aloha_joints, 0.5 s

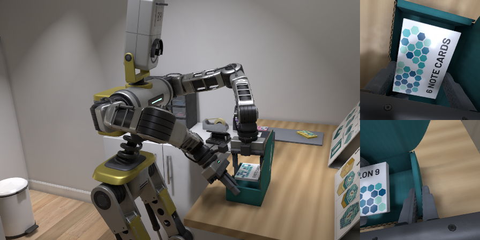R joints 100 30 -125 127 -150 74 -64, 451 -103 906, 72 2 -70, 2 -100 0, 9. L joints 104 6 -112 80 -75 72 -20, 471 -15 933, 4 0 -100, 100 2 4, 79. Torso joints 406. Base. Camera 715 -1044 1450, -42 86 -29, 90 43 -4
[1.807, 0.102, -1.960, 1.389, -1.305, 1.254, -0.344, 0.72, 1.750, 0.524, -2.187, 2.215, -2.611, 1.288, -1.125, 0.08, 0.406, 0.000, 0.000, 0.000]

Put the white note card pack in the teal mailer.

[1.727, 0.079, -1.999, 1.344, -1.355, 1.195, -0.350, 0.69, 1.750, 0.524, -2.187, 2.216, -2.611, 1.289, -1.124, 0.08, 0.406, 0.000, 0.000, 0.000]
